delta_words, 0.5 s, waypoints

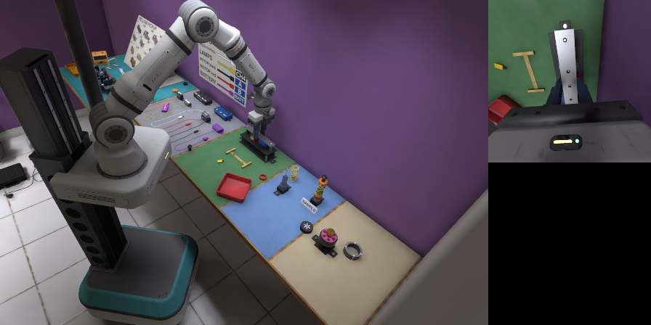R 116 767 1021, 0 100 -1, 77 0 63, 27. Base. Camera 853, 4 67 74, 100 -7 0

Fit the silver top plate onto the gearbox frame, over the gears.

R down 5 ccw 1 close 6 B500500500
